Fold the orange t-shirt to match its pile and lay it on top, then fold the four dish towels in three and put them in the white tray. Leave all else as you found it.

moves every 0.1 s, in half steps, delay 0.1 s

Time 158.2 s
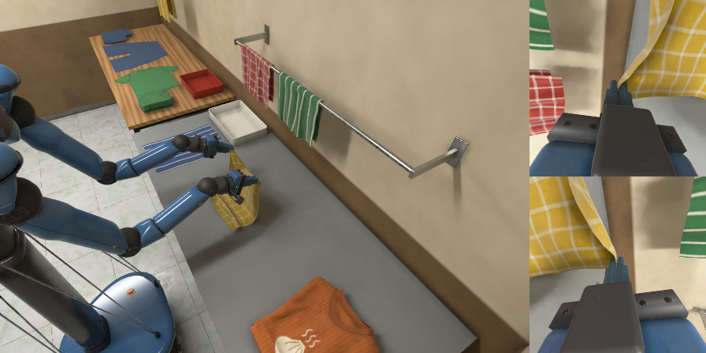C545 R488728475572540556532409525002e383718393 L461726523585541532462591485006e337717476

hold
hold
hold
hold
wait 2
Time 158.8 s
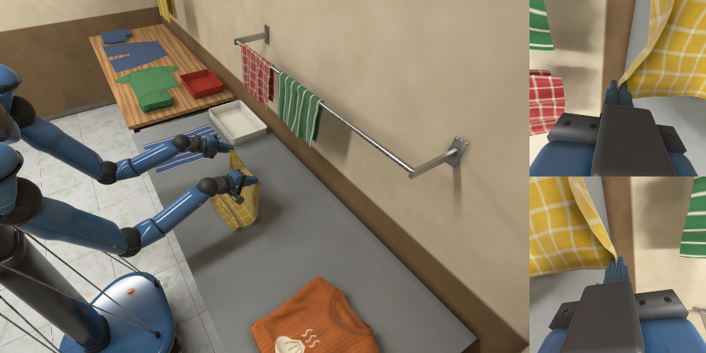C545 R488728475572540556532409525002e383718393 L461726523585541532462591485006e337717476

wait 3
R491488495 L489488495
R481476490 L481476490
R475470486 L475470486
R473466486 L473466486500502500500
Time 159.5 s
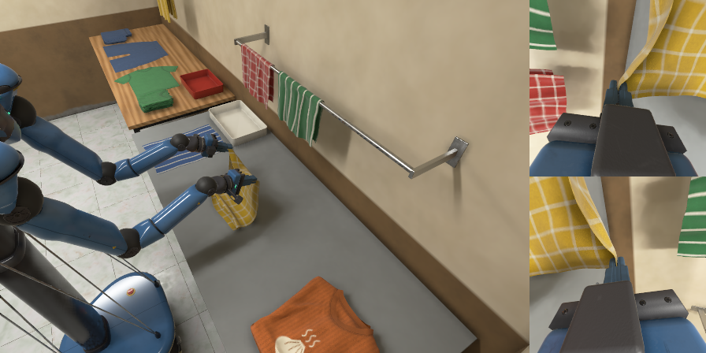C545 R485725473572540556532409525002e381719391 L458723522585541532462591485006e335718475

R473464486500498500500 L472464485
R473460486 L472462485
R472460485 L474460484
R472460485 L473460486
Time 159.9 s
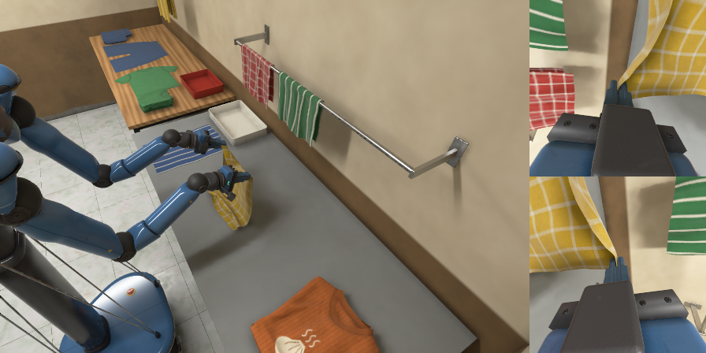C545 R479716470572540557532409525002e378721389 L452715518586541532462591486006e331720474

R472458485500498500500 L473458486
R473458486 L472458485500502500500
R475460486 L474458484
R477460486 L477460486
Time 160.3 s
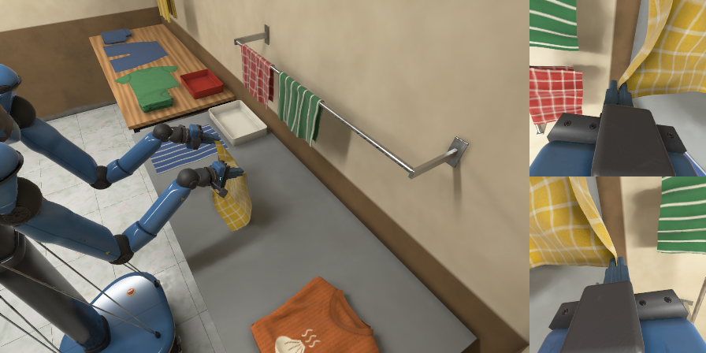C545 R473707467571540558531408525002e376721388 L446705515586541531462591486006e330721473

R479462488 L479462488
R479464488498498500500 L479464488
R481464490 L481466490500502502500
R483466490 L483468492
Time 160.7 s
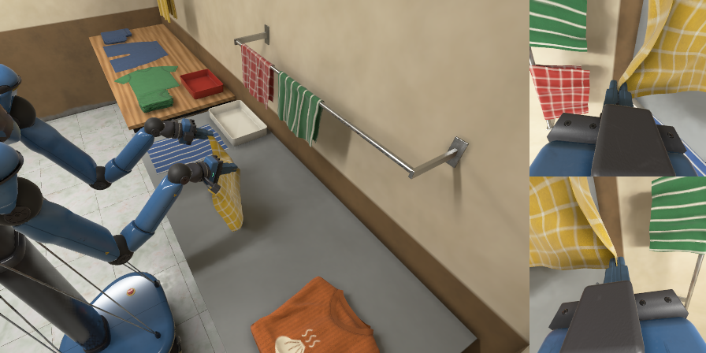C545 R468699464571541558531409526002e376721389 L441697512586541531462591486006e330721473

R485472491 L485472491
R487478493 L489476493
R494486497 L494486497
L498494498
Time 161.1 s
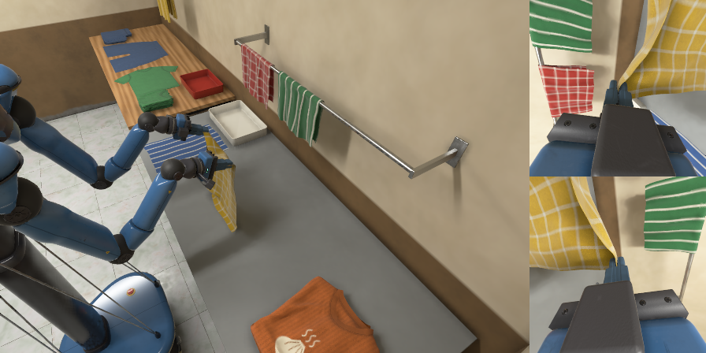C545 R465693462571541558531409526002e376721389 L438691511586541530461591487006e331720473

hold
hold
hold
hold
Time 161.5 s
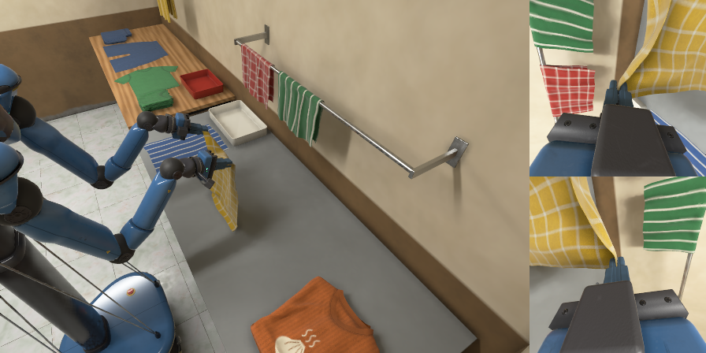C545 R465693462571541558531409526002e377721389 L438691511586541530461591486006e331720473

hold
hold
hold
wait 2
R507494505 L508494503
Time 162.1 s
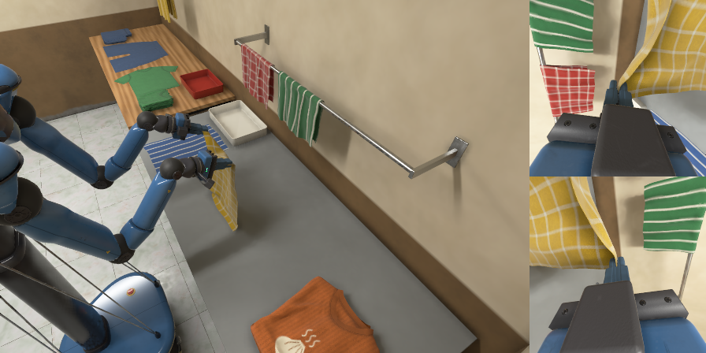C545 R465693462571541558531409526002e377721389 L438691511586541530461591487006e331720473

R517490510 L517490508500500498500
R523492514 L523490514
R528494515 L528494517500498500500
R532496517502502500500 L532496519
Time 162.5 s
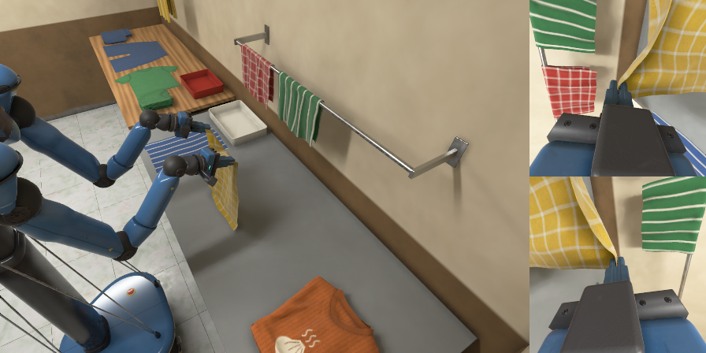C545 R469692465570541558531409526002e381719392 L442689513586541530462591486006e335718475

R534498517 L534500519
R534504517 L534504519
R534506519500502502500 L532506519
R530508517 L530508517500498500500
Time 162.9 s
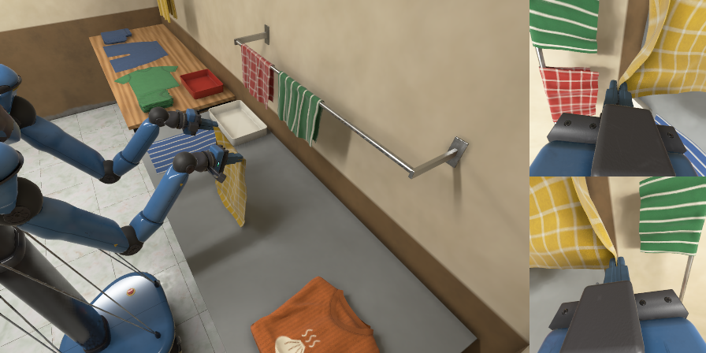C545 R476692469571540558532409525002e385716395 L450690517586541531462591486006e341715477

R526510516 L525508514
R515506509 L515506507
hold
hold
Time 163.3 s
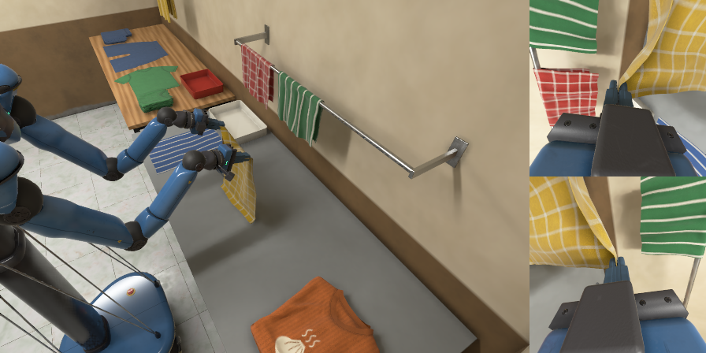C545 R481694471571541557532409525002e387714397 L454692520586541532462591486006e343714478

hold
hold
hold
hold
